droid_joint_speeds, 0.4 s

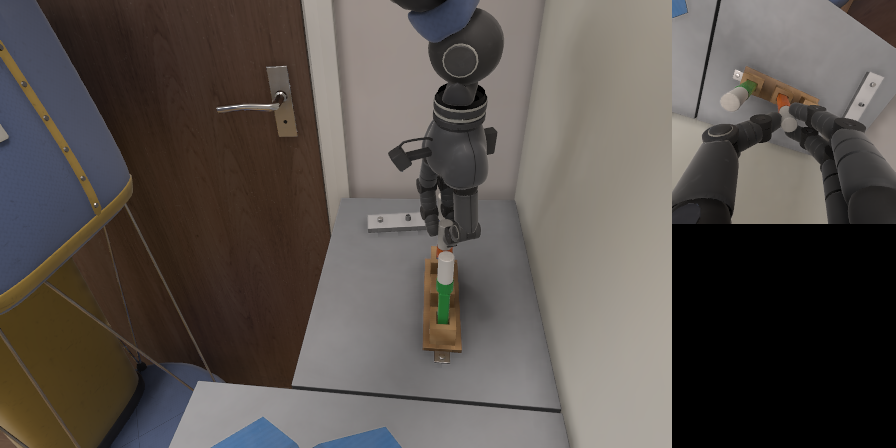R joints 121 8 -125 95 -53 30 58, 774 85 155, -3 8 -100, -48 87 9, 4, tips 0 -13 174, 15 15 177, -15 12 177. Torso joints 610. Camera 821 -468 590, -29 74 -60, 95 30 -9

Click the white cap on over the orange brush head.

[0.00, 0.00, 0.00, 0.00, 0.00, 0.00, 0.00, 0.94, 0.000, -0.074, 0.037, 0.000, 0.066, 0.026, 0.000, 0.064, 0.028, 0.001]
